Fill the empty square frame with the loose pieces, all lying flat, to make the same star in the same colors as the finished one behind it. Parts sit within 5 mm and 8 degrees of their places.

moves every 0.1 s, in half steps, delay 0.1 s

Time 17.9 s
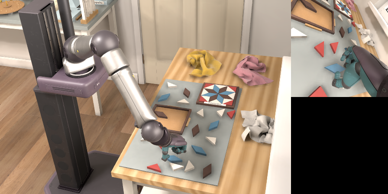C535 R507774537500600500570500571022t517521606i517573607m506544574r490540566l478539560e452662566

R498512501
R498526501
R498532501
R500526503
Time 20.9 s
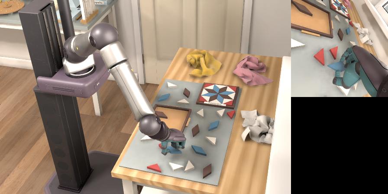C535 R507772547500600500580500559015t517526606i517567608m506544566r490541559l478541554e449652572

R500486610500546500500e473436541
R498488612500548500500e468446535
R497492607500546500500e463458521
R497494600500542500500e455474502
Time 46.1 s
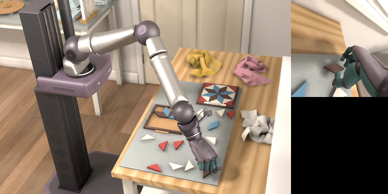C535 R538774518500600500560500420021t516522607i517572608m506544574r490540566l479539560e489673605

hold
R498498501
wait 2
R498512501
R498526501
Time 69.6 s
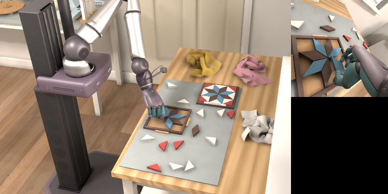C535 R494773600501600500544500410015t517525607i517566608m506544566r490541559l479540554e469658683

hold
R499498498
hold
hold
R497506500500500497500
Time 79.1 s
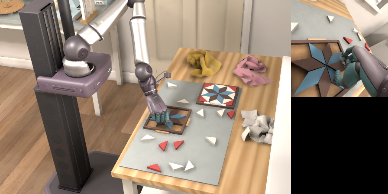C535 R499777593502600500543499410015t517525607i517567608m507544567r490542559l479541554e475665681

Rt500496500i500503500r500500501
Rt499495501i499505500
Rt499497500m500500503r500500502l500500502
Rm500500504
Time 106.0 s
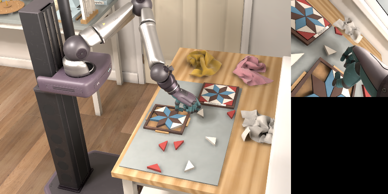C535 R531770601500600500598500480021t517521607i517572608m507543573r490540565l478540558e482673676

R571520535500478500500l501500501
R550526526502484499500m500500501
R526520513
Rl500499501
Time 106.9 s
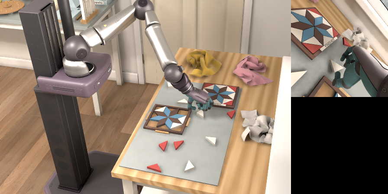C535 R542775607499600500600501492021t516522607i517572608m507543574r490540566l479539560e485679675

R497526500t500503499i500497499m500500499r500500499l500500499
R497514500t500499500i500499500m500500501r500500501l500500501
Rt500501500
Ri500501500
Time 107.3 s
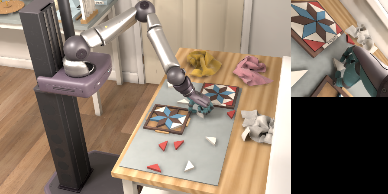C535 R542779607495600500599505491018t517524606i517569608m507543574r490540566l478539559e486680674

hold
Rt501504500i501495500
Rt501505500i501495500
hold
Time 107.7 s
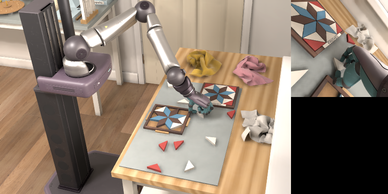C535 R542779607495600500599505491015t517526606i517567608m507543574r490540566l478539560e486681674

Rt500501499i500499499r500500499l501500499
Ri500498499m500500497r500500497l501500498
Rl501500497
Rt500502499m500500497r500500497
Ri500497499m500500497l500500498
hold
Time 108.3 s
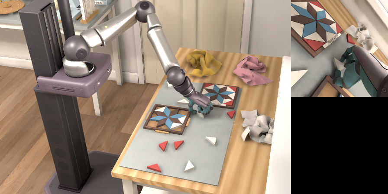C535 R542779607495600500600505491014t517526606i517567608m507543571r490540563l479539557e486681674

Rm500500498r500501498l500501498
hold
hold
R499492498
R499484498
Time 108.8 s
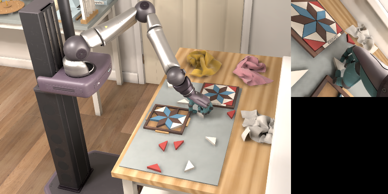C535 R542779607495600500599505491014t517526606i517567608m507543569r490541561l479540555e486680674

R499474498
R494468499502498499500
R488466501501490494500
R476466500500482490500e496488501
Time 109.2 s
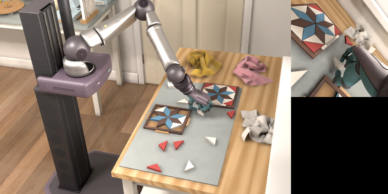C535 R542774607496600500600504493014t517526606i517567608m507543569r490541561l479540555e485677674

R461468500500472490500
R448470502500464493500
R436480503500458497500
R431490502500456500500
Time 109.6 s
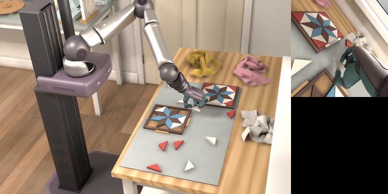C535 R534770607500600500599500512014t517526606i517567608m507543569r490541561l479540555e484675673

R431504502500456500500
R435514502502458499500e519516475
R448522502502464499500
R461524500501472502500
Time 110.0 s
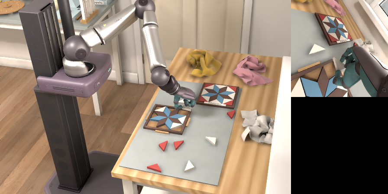C535 R523771608501600500593499536014t517526606i517567608m507543569r490541561l479540555e487676669

R478516501501482502500
hold
hold
R497500500
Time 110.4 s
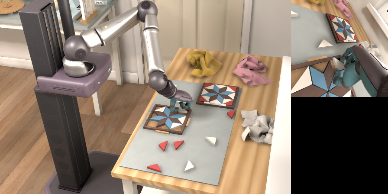C535 R521774608500600500590500543014t517526606i517567608m507543569r490541561l479540555e488678667

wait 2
R497506500500498503500
R497512500498496504500
R497512500
R496508498
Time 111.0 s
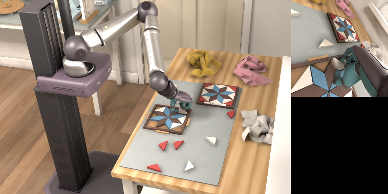C535 R521775608498600499589502545014t517526606i517567608m507543569r490541561l479540555e489679668

R492504496
R488502494
R489502495
R492502496
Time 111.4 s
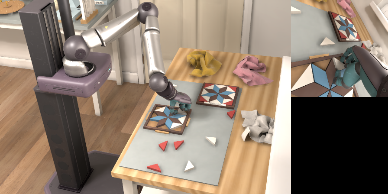C535 R520776607498600499589502545014t517526606i517567608m507543569r490541561l479540555e489680667

R496504498
Ri500498499
Rt500501500i500499500
Rt500499500i500501500
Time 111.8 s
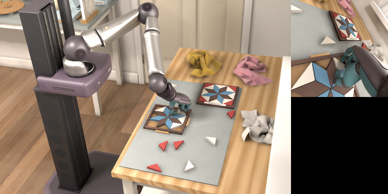C535 R519777607498600499589502545014t517526606i517567608m507543569r490541561l479540555e489680667

R497500500t500496500i500503500
Rt499495501i499505500
Rt499496500m500500501r500500501l500500501
Rm500500503r500500502l500500502
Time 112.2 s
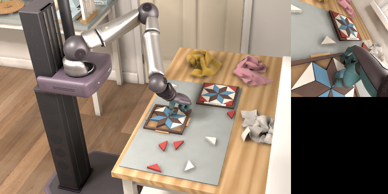C535 R519777607498600499589502545021t516522607i517572608m507543569r490541561l479540555e489680667

Rm500500504r500500503
Rm500500504l500500502
Rr500500502l500500502
Rr500500502
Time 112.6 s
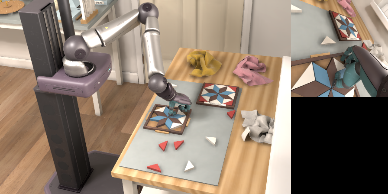C535 R519777607498600499589502545022t516521606i516573608m507543574r490540565l478540558e489680667

hold
Rl500499501
hold
Rm500500501
R499494498
R497484500502500496500l501500500
R495474511502498496500
R494470529502494496500e483480524
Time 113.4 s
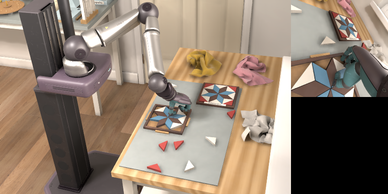C535 R519776607499600500589501545022t516521606i516573608m507543574r490540566l479539559e489679667

R492472557500488497500e470476548
R488474584500482500500e458476566
R487478602500480500500e448470576
R486482612500478500500e442472578
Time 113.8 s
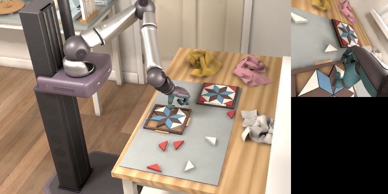C535 R518771618500600500586500551022t516521606i516573608m507543575r490540566l479539559e482674676

R486488615500478500500e437472577
R484492616500478500500e435478571
R484498616500478500500e434482566
R486504615500478500500e433486564
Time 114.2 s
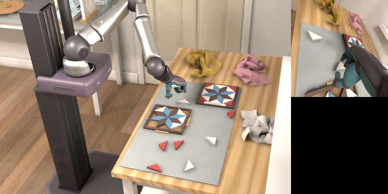C535 R516769635500600500580500561022t516521606i516573608m507543575r490540566l479539559e474671686

R485510614500478500500e435492558
R485514614500478500500e438498551
R485518604503480500500e448500544
R488520584502484499500
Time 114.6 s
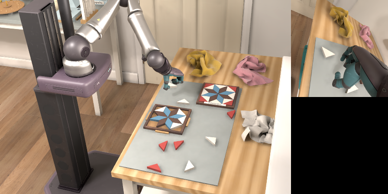C535 R513771657500600499570500572022t516521606i516573608m507543575r490540566l479539559e460669698

R492518555502488499500
R495510528
hold
hold
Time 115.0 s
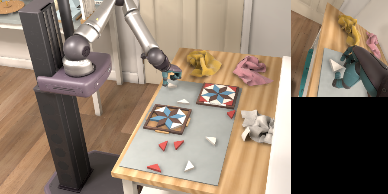C535 R512774667501600500565500576022t516521606i516573608m507543575r490540566l479539559e457670701

hold
R499514498
R499528498
R499532498
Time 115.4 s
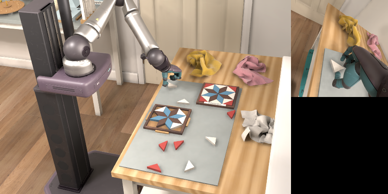C535 R512776667500600500565500576022t516521606i516573608m507543575r490540566l479539559e458671701

R499524498500500500500
R496514498
hold
hold
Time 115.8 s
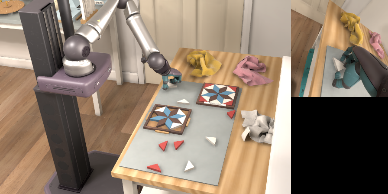C535 R512779666500600500565500576022t516521606i516573608m507543575r490540566l479539559e460674701

Rt501505500i501495500
hold
Ri501495500
Ri500495500
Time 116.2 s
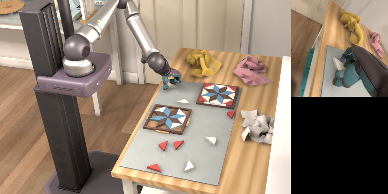C535 R512779666500600500565500576015t517525606i517568608m507543575r490540566l479539559e460674701

Rt500498500i500498499
Rt500499499m500500497r500500498l500500498
Rt500502499i501497499r500500497
Rm500500497l500500497
Rm500500497r500500497
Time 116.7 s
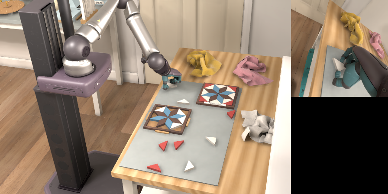C535 R512779666500600500565500576015t517525606i518566608m507543572r490540563l479539557e460674701

Rm500500497l500501498
Ri500497499r499501498
hold
hold
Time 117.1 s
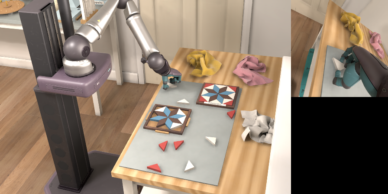C535 R512779666500600500565500576015t517525606i518566608m507543569r490541561l479540555e460674701

R500492500
R500486500
R499476498
R497470495e487482502
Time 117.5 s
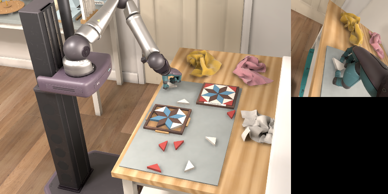C535 R512778667500600500565500576015t517525606i517566608m507543569r490541561l478540555e459672700

R497466478500496500500e500484493
R496466456500490500500e519488479
R496468425500484500500e547498462
R495472403501480502500e565506447
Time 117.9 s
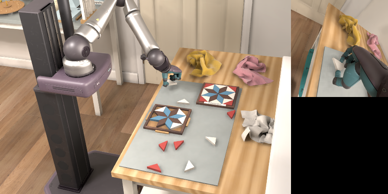C535 R512773662500600500562500578015t517525606i517566608m507543569r490541561l478540555e462670698

R496478387501476502500e579516435
R495486381500476500500e582522425
R496494380500476500500e583530417
R495500381500476500500e578534413
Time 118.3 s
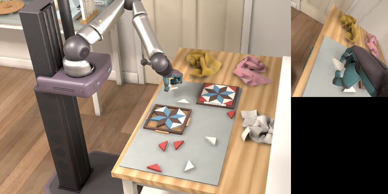C535 R512769646500600500553500585015t517525606i517566608m507543569r490541561l478540555e472672689

R495508381500476500500e575540408
R495516386500476500500e568544408
R495522403500480500500e556544419
R495522427500484500500
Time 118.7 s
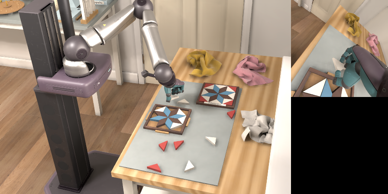C535 R512771624500600500538500592015t517525606i517566608m507543569r490541561l478540555e488680670

R494516457
hold
hold
hold
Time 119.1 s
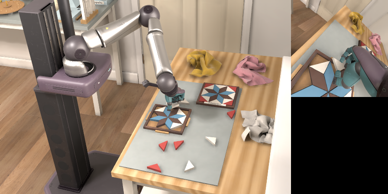C535 R511774617500600500533500594015t517525606i517566608m507543569r490541561l478540555e490683665

R498506501498502501500
R498512501500504503500
R499512498
R497508495
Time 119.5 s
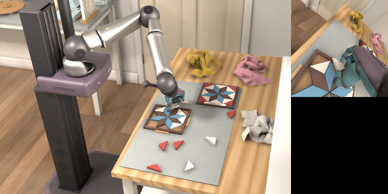C535 R511775617499600500535501594015t517525606i517566608m507543569r490541561l478540555e491684666

R496504491
R495502489
hold
R497502495
